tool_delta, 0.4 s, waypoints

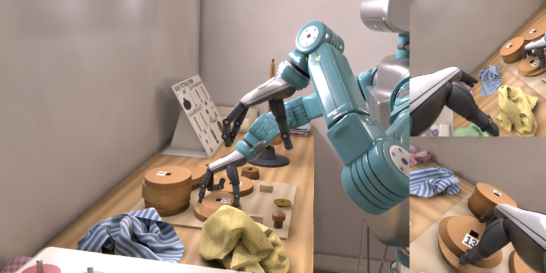R 47 466 1208, -7 96 -27, -97 0 25, 56, tips 15 -2 125, 15 94 126, 6 44 68. L 113 237 939, 0 100 0, 98 0 -22, 96, tips 15 12 123, 21 -106 124, 4 -106 125. Base. Camera 1289, 1 24 97, 100 -2 0

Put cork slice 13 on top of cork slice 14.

R501500498500500500485t501530500i501471500m500500496 L500500500
